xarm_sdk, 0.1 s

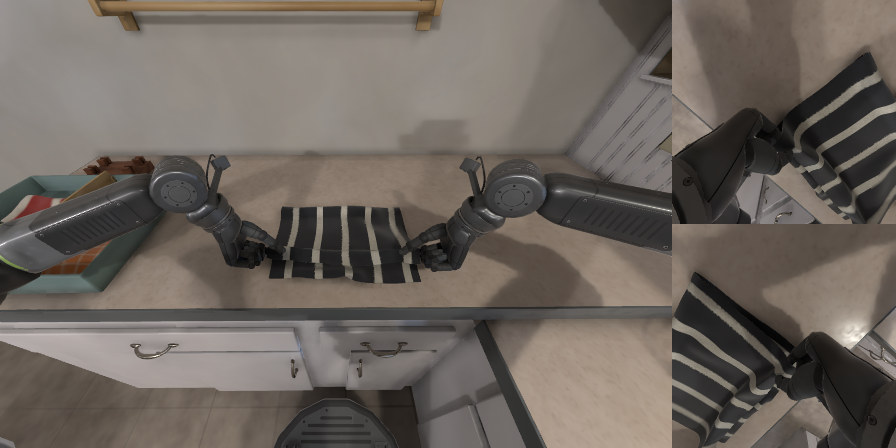R 398 -153 54, 6 84 -54, 6 -54 -84, 0, tips 14 39 123, 17 53 125, 7 45 63, -11 43 56, -22 42 51. L 403 126 54, 2 -84 -54, -8 -54 84, 0, tips 16 -41 123, 17 -53 124, 7 -45 63, -10 -43 56, -22 -42 51. Base. Head 0 42. Camera 90 0 436, 72 0 -69, 0 -100 0
right.set_servo_cartesian([398.1, -153.2, 54.3, -122.9, -4.8, -1.2])
right.set_gripper_position(0)
right.move_thumb(14.2, 39.0, 123.4)
right.move_index(16.5, 53.0, 124.5)
right.move_middle(6.6, 45.1, 62.7)
right.move_ring(-10.5, 43.2, 55.8)
right.move_little(-22.0, 41.9, 50.7)
left.set_servo_cartesian([402.7, 126.4, 54.0, 122.8, -4.4, -1.3])
left.set_gripper_position(0)
left.move_thumb(15.8, -41.1, 123.2)
left.move_index(17.0, -53.4, 124.1)
left.move_middle(6.6, -44.8, 62.9)
left.move_ring(-10.1, -43.5, 55.6)
left.move_little(-22.0, -41.6, 50.7)
base.move(0.0, 0.0, 0.0)
head.move(0.1, 42.0)

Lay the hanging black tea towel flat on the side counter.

right.set_servo_cartesian([389.6, -153.4, 45.4, -122.9, -3.2, -1.2])
right.move_thumb(16.3, 50.0, 119.2)
right.move_index(18.5, 41.3, 119.6)
right.move_middle(6.5, 44.8, 63.2)
right.move_ring(-10.7, 43.5, 55.6)
right.move_little(-21.6, 41.9, 50.7)
left.set_servo_cartesian([394.2, 125.3, 45.1, 122.8, -2.9, -1.3])
left.move_thumb(16.5, -51.6, 119.2)
left.move_index(17.9, -44.0, 120.1)
left.move_middle(6.5, -44.8, 62.8)
left.move_ring(-10.2, -43.7, 55.4)
left.move_little(-21.6, -41.6, 50.6)
base.move(0.0, 0.1, 0.0)
